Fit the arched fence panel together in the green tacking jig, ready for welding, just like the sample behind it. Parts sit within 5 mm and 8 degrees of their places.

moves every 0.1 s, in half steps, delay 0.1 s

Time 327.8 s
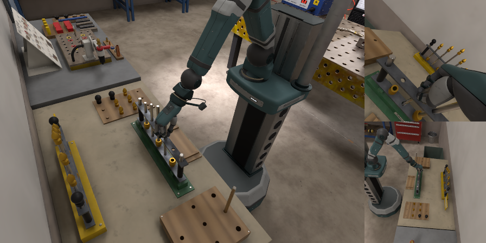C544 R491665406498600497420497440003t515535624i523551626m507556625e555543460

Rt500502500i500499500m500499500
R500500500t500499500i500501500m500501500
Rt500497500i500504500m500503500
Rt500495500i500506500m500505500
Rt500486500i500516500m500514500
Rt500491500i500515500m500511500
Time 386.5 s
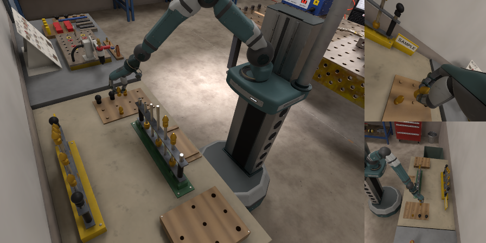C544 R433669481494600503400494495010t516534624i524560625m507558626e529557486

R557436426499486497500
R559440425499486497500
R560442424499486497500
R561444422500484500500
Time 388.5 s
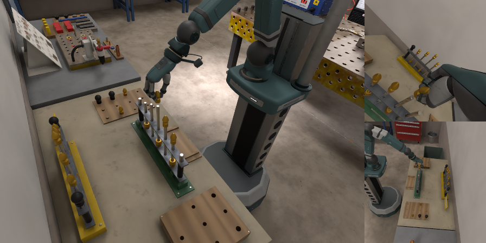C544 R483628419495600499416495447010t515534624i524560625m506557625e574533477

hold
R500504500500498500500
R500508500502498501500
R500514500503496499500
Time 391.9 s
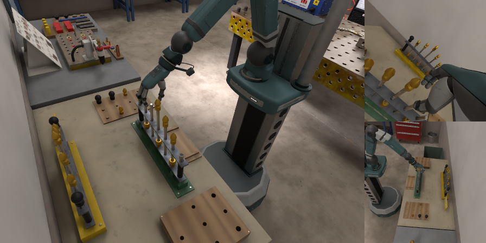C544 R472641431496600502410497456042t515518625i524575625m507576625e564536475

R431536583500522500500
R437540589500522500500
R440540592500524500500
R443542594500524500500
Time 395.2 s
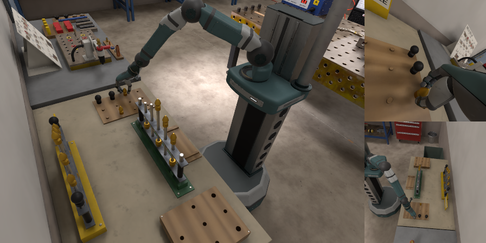C544 R428700520501600500403501523022t515529625i524567625m507565625e514582504

Rt500505500i500496500m500495500
Rt500501500i500496500m500494500
Rt500499500i500496501m500494500
Ri500496500m500500499
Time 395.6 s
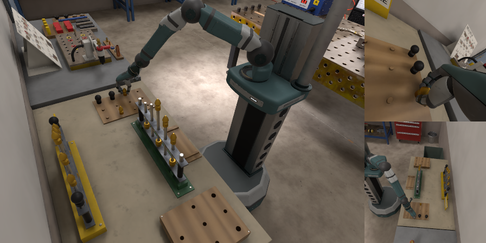C544 R428700520500600500403500523015t515531625i524562625m507560626e514582504

Ri500495500
Ri500493499
Rt500505499i500498500m500498500
Rt500508498i499499499m500496500
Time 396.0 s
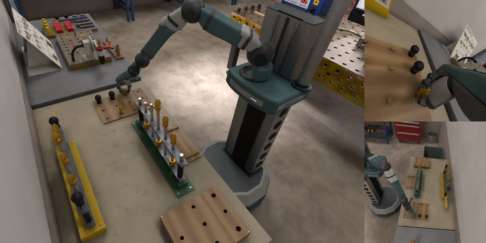C544 R428700520500600500403500523015t515529625i524558626m507561625e514582504

hold
R500496500501500503500i499498499
R501478498504496505500i500497499m499497499
R503456495505494507500t501506498i500496499
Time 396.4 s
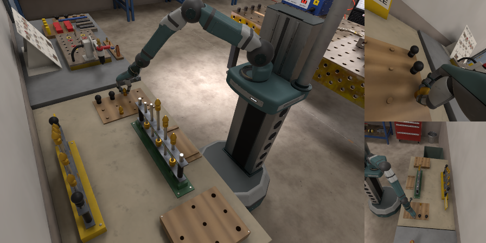C544 R428699520499600501402499522011t515532624i524559625m507559626e515580504

R510430482505494507500t501506499m499496498
R517416468503492504500t501507498i499496499m500496498
R529420447502490501500
R537430429500488500500t501509497i499496498m500496498
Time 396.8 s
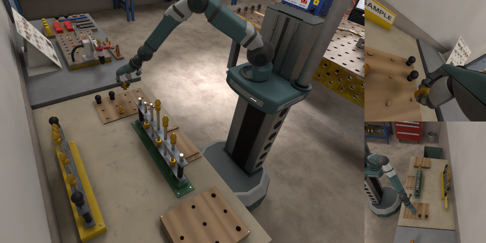C544 R432683514495600504401494516011t515533624i524559625m506558625e522567500

R542438420499488497500t501509498i499495498
R544442417499486497500
R545446415498486499500
R546448413500484500500
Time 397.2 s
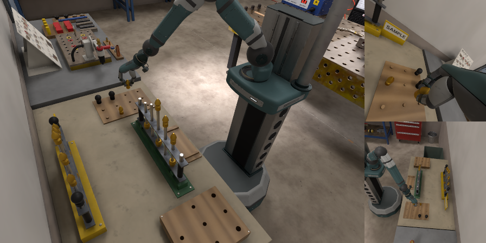C544 R441670497495600503400494506010t515533624i524558625m506558625e532554492

R547448412501484498500
R545448411499484497500
R545450411498482499500
R546450409500482500500
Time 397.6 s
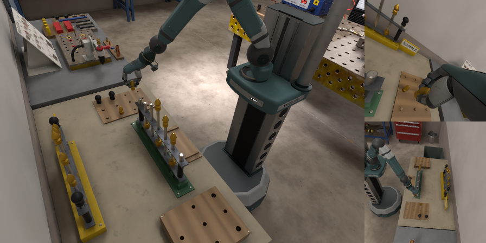C544 R452658477494600503400494492010t515533624i524558625m506558625e543545485

R546452409498482499500
R546452409499480497500
R547452407499480497500
R549452408498480499500
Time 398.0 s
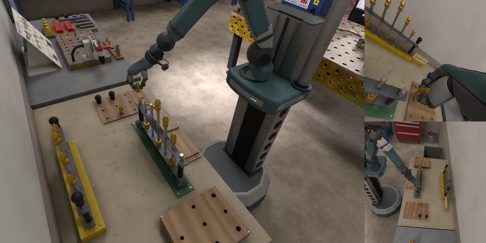C544 R460650461494600502402495480010t515533624i524558625m506558625e555539480

R549450408498480499500
R549452408500478500500
R547458407500478500500
R544466412499480497500
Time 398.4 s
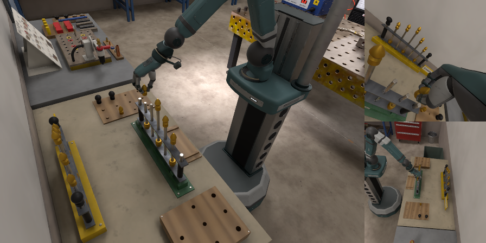C544 R470640443493600501407494465010t515533624i524558625m506558625e565535478

R535476428499484497500
R526484448498488499500t500508498m500495498
R515492469
hold
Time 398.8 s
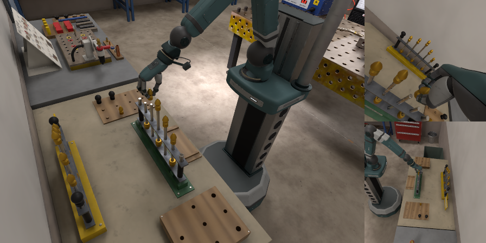C544 R475636432494600500410495457010t515533624i524558625m506558625e569534477

hold
hold
hold
hold
R500504500500498500500
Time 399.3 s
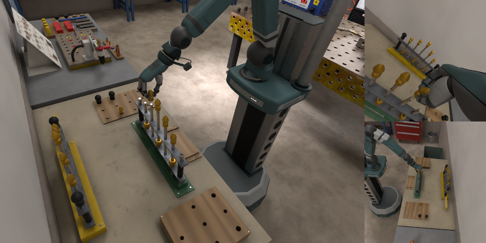C544 R476636432494600500410495457010t515533624i524558625m506558625e569534477

R500510500503498499500
R500516500
R500518500501498498500
R500514500501498498500
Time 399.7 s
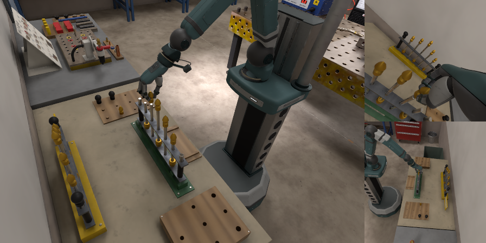C544 R476639432495600501410496456010t515533624i524558625m506558625e567535476

R500512500501498498500
R500512500i499496499m500494497
R500514500
R500514500500500500500
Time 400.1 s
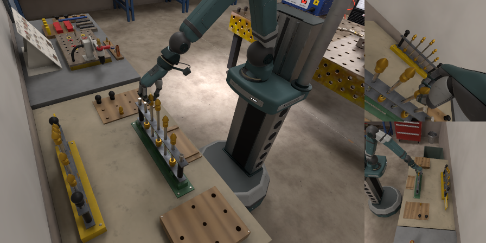C544 R476642432496600502411497455010t515533624i524558625m507558625e565536475

R500514500
R500512500
R500512500
R502508501
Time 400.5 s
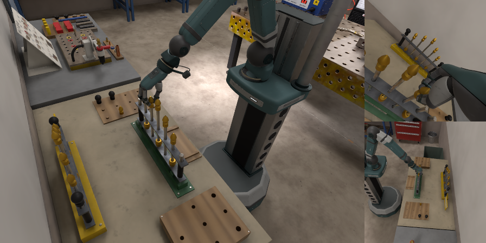C544 R475645431496600502411497455010t515533624i524558625m507558625e563536474

hold
hold
hold
R498500499t501506498i499497499m499495497
Rt500502499i500499499m500498499
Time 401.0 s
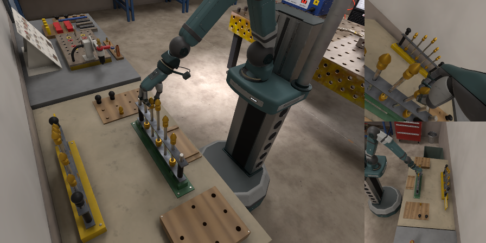C544 R476646432496600502411497455010t515533624i524558625m507558625e563536474

Rt500499500i500501500m500501500
Rt500497500i500503500m501504500
Rt500495500i500505500m500506500
Rt500484500i500514500m500515500
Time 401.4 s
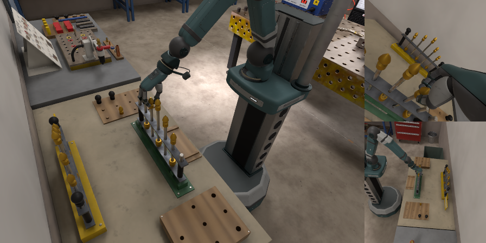C544 R475646431496600502411497455016t515530624i524561625m507561625e563536474

Rt500488500i500515500m500515500
Ri500511500m500511500
Rt500498500m500504500
hold
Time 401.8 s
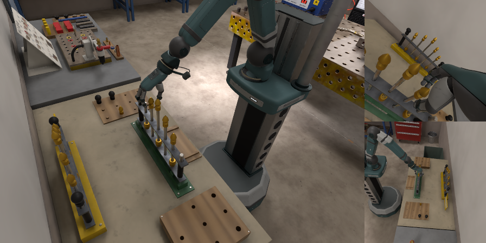C544 R475646431496600502411497455042t515518624i524575625m507576625e563536474

R499496502
R498480504
R493460508501502498500
R482450520500506496500
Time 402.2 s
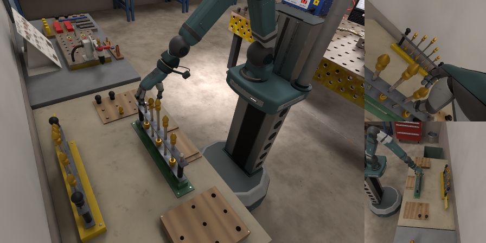C544 R475641432496600502410498456042t515518625i524575625m507575625e565535475

R467452534500512496500
R452482549500516496500
R445514559500516496500
R440544563502518496500
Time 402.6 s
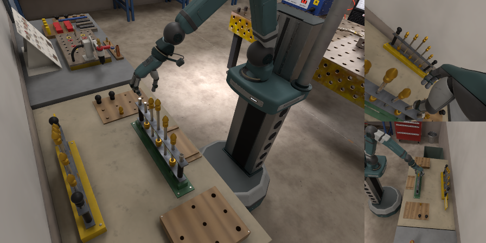C544 R468636440499600502407500464042t515518625i524575625m507575625e562536477

R442560564499518497500
R443566562499516497500
R443568562502516496500
R442568564502516496500
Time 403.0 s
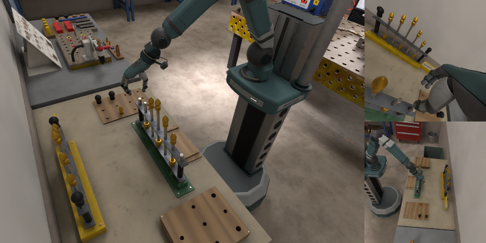C544 R454650454504600502403504477042t515518625i524575625m507575625e548543477

R444568565499516497500
R445568563499514497500
R446568561501514498500
R446570561499514497500
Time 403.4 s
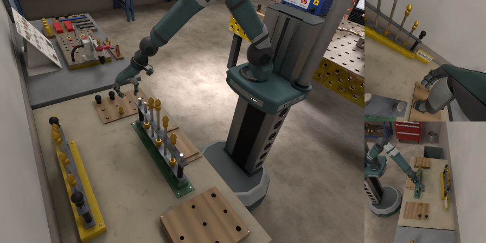C544 R444663465507600502401507487042t515518625i524575625m507575625e534553480

R447570560499514497500
R452576554499512497500
R459580546501510498500
R469568535501506498500
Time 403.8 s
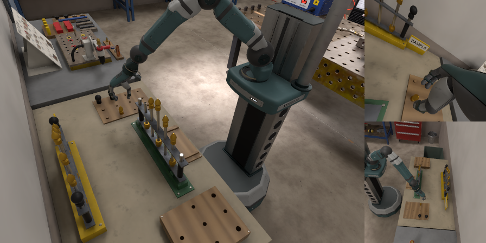C544 R434679476510600500401510496042t515518625i524575625m507575625e521566484

R480552523500504500500
R491528511
hold
R499500502
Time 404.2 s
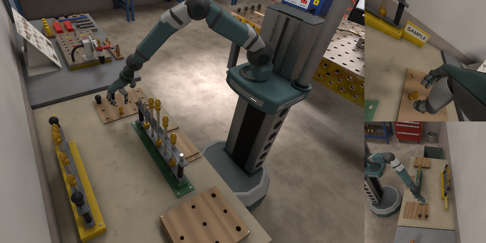C544 R430688480510599500401510499042t515518625i524575625m507575625e517572485

R499500502500500500500
R500500500
R500500500t500507500i500496500m500495500
R500510500
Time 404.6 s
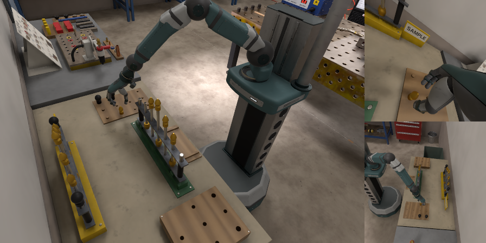C544 R430688480511599500401511499042t515518625i524575625m507575625e517572485

R500524500i500496500m500495500
R500540500t500505500i500496500m500495500
R501550498t500505500i500496500m500495500
R500544500i500496500m500495500
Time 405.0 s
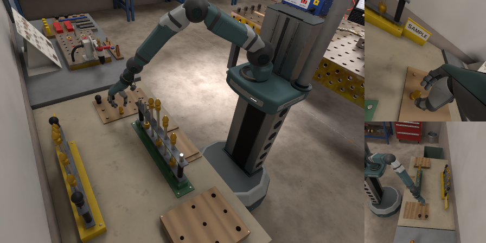C544 R430694480511599500401511499028t515526625i524570625m507569625e514577485

R500534500t500505500i500496500m500495500
R500518500t500504500i500496500m500495500
Rt500499500i500496500m500495500
Ri500496500m500495500
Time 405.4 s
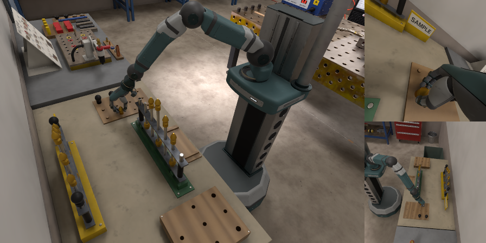C544 R430700480510599500401510499018t515531625i524565625m507563625e513580485

Ri500496500m500495500
Ri500496500m500499500
Ri500496500m500501500
Ri500496500
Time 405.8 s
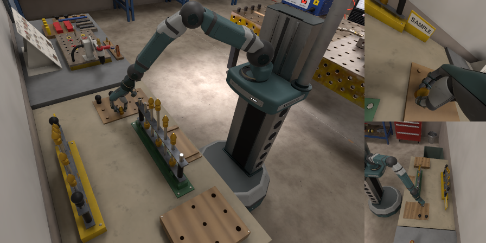C544 R430700480510599500401510499017t515528625i524560625m507559626e513580485

Ri500495500
Rt500505499i499499499m499497499
Rt500507499i499499499
Rt500506499
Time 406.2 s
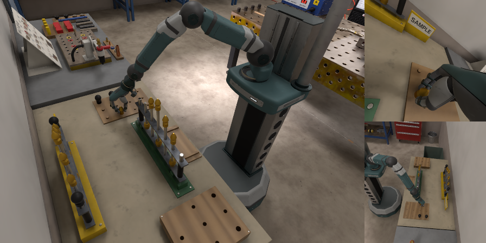C544 R430700480510599500401510499015t515529624i524558625m506559625e513580485

R502496501501500503500i499498499m500497499
R504478497501496514500t501504499i499497499m500496499
R507452495504494525500t501505499m500495498
R515420490504494523500
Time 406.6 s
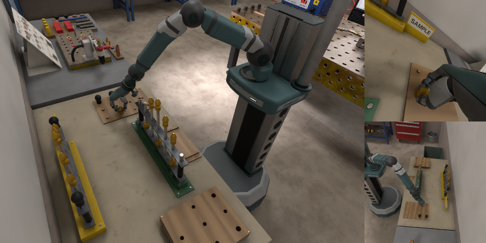C544 R430695480501600501400501496012t515532624i523559625m506558625e515575485

R521402482502494513500t500504499
R529398473500494504500t500505498i500497499
R538402464500494500500t500506498i500496499m500496498
R547408455501492498500t500507498
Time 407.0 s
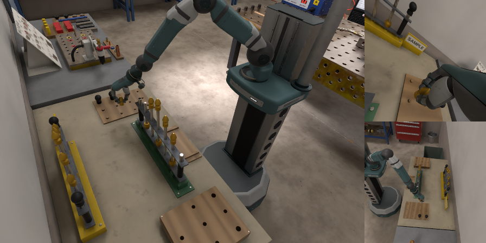C544 R435677476494600502400494492011t515532624i523558625m506558625e527559483

R553414449501490498500
R557420442501488498500m500495498
R562426438501488498500
R565432436498486499500
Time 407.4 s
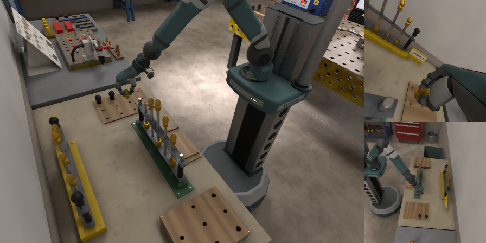C544 R446659465494600502401494484011t515532624i524558625m506558625e542546480

R569436433499484497500
R570448431499484497500
R567462432499484497500
R554476443500486500500
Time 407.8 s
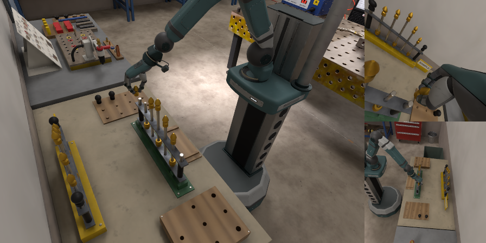C544 R461647452494600501404495474011t515532624i524558625m506558625e557538478

R541488459500490500500
R523496474499494497500
hold
hold
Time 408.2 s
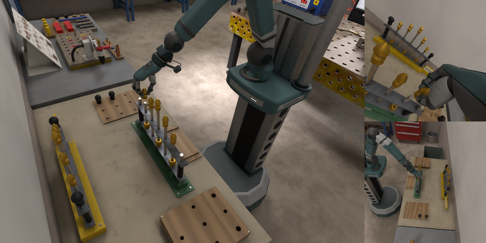C544 R468645445494600501406495467011t515532624i524558625m506558625e561537477

hold
hold
R500500500
R500502500
R498506499
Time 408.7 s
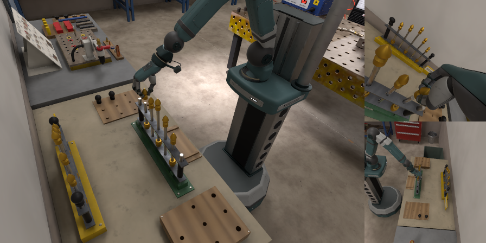C544 R468645444495600501406495467011t515532624i524558625m506558625e561537477

R498512499498502499500
R497518501
R497520501498502499500
R497514501
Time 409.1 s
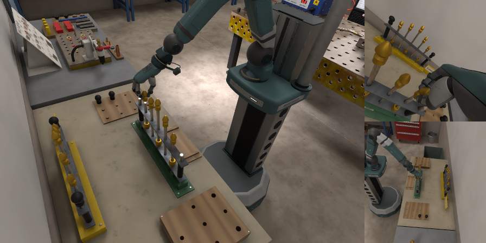C544 R467648444495600500405496468011t515532624i524558625m506558625e558538476

R500512500
R500512500
R500514500
R500514500
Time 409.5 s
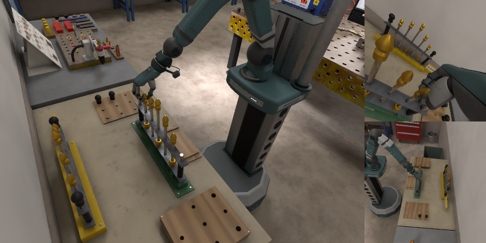C544 R467651444495600500405496469011t515532624i524558625m506558625e556539476

R500514500
R500514500
R500510500t499506499i499498500m499494497
hold
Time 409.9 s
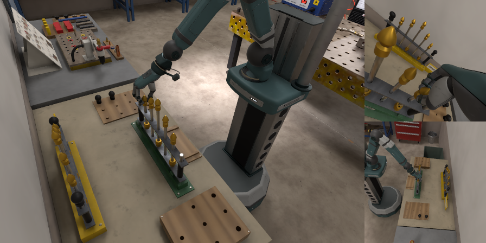C544 R467654444495600500405496469011t515532624i524558625m506558625e554540475

hold
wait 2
R500502500t500503499i500499499m500497498
Rt501500500i501500500m501500500
Rt500498500i500502500m500502500
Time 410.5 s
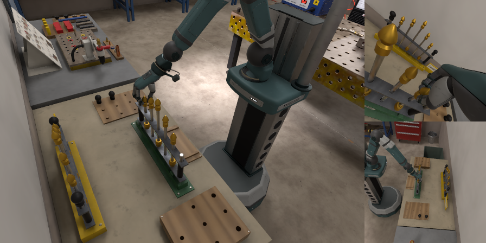C544 R467654444495600500405495469011t514531624i523558625m506558625e554540475

Rt500496500i500505500m500505500
Rt500489500i501512500m499513500
Rt500480500i499519500m500519500
Rt501486500i500518500m500518500
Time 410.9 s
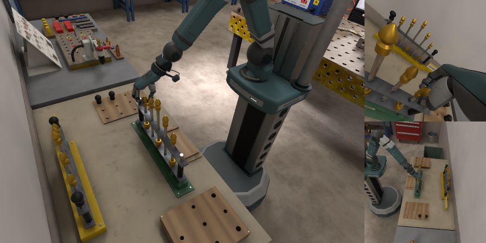C544 R467655444495600500405496469026t514525624i524566625m506566625e554540475

Rm501511500
Ri500504500
Ri500501500
hold
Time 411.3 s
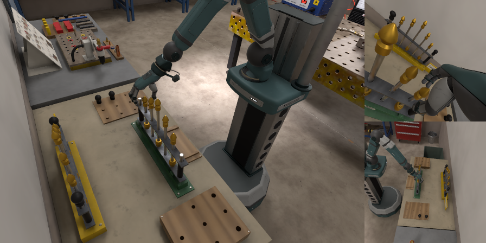C544 R467655444495600500405495469052t515513624i524580625m506580625e554540475

hold
R496500511501504498500
R485504531501508498500
R474510554500514500500
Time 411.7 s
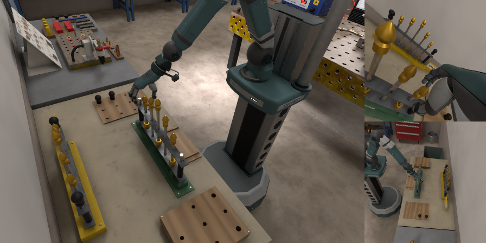C544 R466655447496600500404496471052t515513624i524580625m507580625e553540476

R464518578500518500500
R457526590501522498500
R450532594501522498500
R444538593500522500500
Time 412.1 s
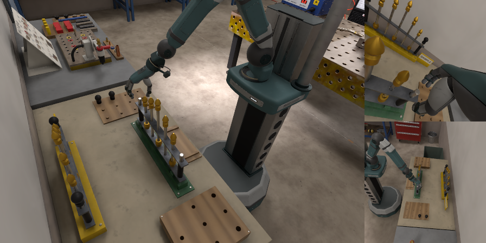C544 R457660464497600500401497486052t515513624i524580625m507580625e546543480

R437540589500520500500
R434540587501518498500
R431540588501516498500
R432540586500516500500
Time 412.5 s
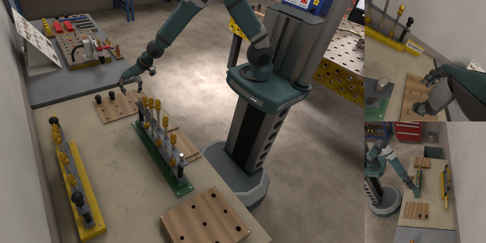C544 R444669482499600500400499499052t515513624i524580625m507580625e534552486

R430540585500516500500
R428540581500514500500
R423540577502512501500
R421542568502510501500
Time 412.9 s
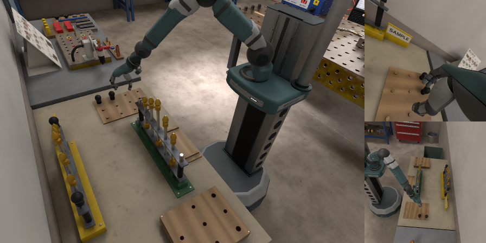C544 R429677498500600500400500510052t515513624i524580625m507580625e522565493

R419546560500508500500
R427544549500508500500
R445538538
R468524526501502503500
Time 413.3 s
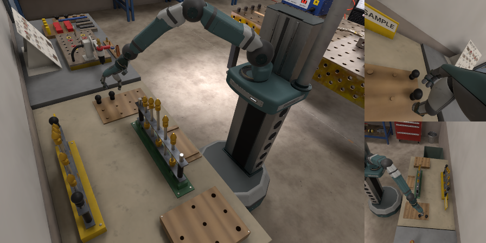C544 R413687510501600500401501515052t515513624i524580625m507580625e513581498

R487512511
R496502503
hold
hold
hold
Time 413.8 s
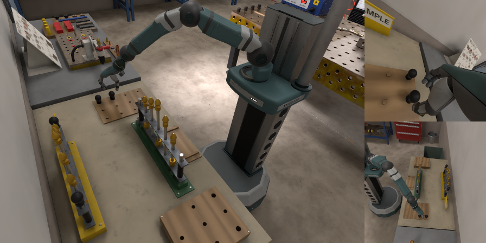C544 R412688510500600500401500515052t515513624i524580625m507580625e512584499

hold
R498498499
hold
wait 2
R502512501t500505500i500495500m500495500
